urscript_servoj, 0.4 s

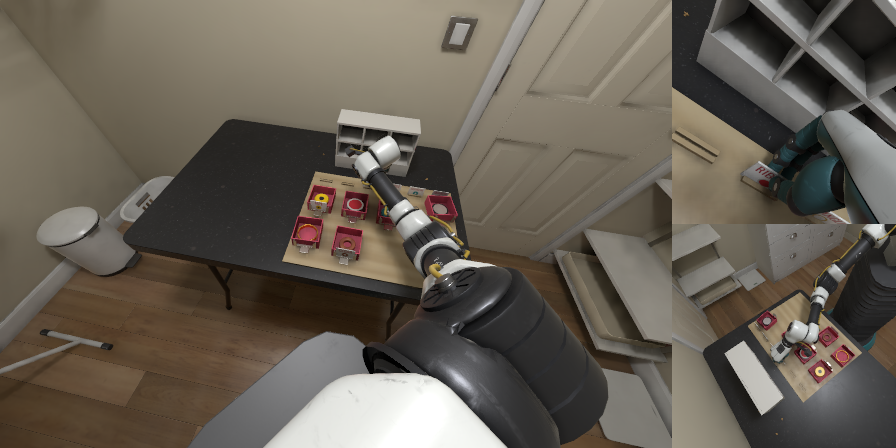R joints 25 41 70 14 -66 42, 501 -615 788, -1 0 -100, 63 -77 0, 0, tips 15 39 124, 24 52 125, 6 53 125, -10 40 60, -21 40 54. Torso joints 295. Base. Head -40 49. Camera 87 -56 1387, 44 -42 -79, -64 -77 5
servoj([0.4343, 0.7119, 1.2158, 0.2395, -1.1525, 0.7277])
rq_move(255)
set_thumb([0.015, 0.039, 0.124])
set_index([0.024, 0.052, 0.125])
set_middle([0.006, 0.053, 0.125])
set_ring([-0.010, 0.040, 0.060])
set_little([-0.021, 0.040, 0.054])
set_torso([0.295])
set_base([0.000, 0.000, 0.0000])
set_head([-0.6982, 0.8543])

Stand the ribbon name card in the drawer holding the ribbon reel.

servoj([0.4291, 0.7165, 1.2221, 0.2441, -1.1543, 0.7300])
set_thumb([0.016, 0.047, 0.122])
set_index([0.023, 0.049, 0.124])
set_middle([0.006, 0.050, 0.124])
set_ring([-0.010, 0.041, 0.057])
set_little([-0.021, 0.041, 0.052])
